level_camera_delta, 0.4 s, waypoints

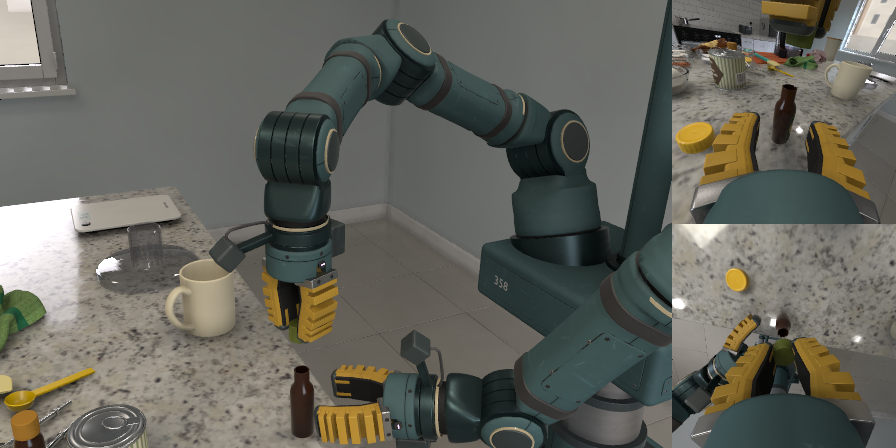R -37 351 607, 0 100 0, -72 0 70, 17. L 2 449 596, -95 14 26, 26 0 96, 50. Camera 500, 0 36 93, 100 -1 0

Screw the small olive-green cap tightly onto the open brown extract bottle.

R500500500500500500488 L463500510500500500499
